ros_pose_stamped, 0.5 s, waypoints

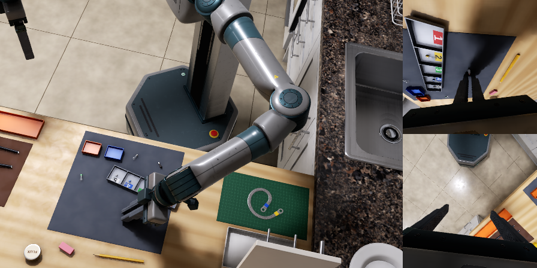R 642 110 173, 0 0 -100, 0 100 0, 128. L 521 693 17, 51 -21 -84, 37 93 0, 10. Camera 635 1122 1188, -30 -44 -85, -91 40 12
right_pose: {position: {x: 0.6418, y: 0.1095, z: 0.1728}, orientation: {x: 0.000, y: -1.000, z: 0.001, w: 0.001}}
right_gripper: {position: 0.1280}
left_pose: {position: {x: 0.5212, y: 0.6928, z: 0.0166}, orientation: {x: 0.181, y: 0.941, z: -0.055, w: 0.281}}
left_gripper: {position: 0.0098}

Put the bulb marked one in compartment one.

right_pose: {position: {x: 0.6418, y: 0.1095, z: 0.1728}, orientation: {x: 0.000, y: -1.000, z: 0.000, w: 0.001}}
left_pose: {position: {x: 0.5218, y: 0.6930, z: 0.0180}, orientation: {x: 0.181, y: 0.941, z: -0.055, w: 0.280}}
left_gripper: {position: 0.0000}
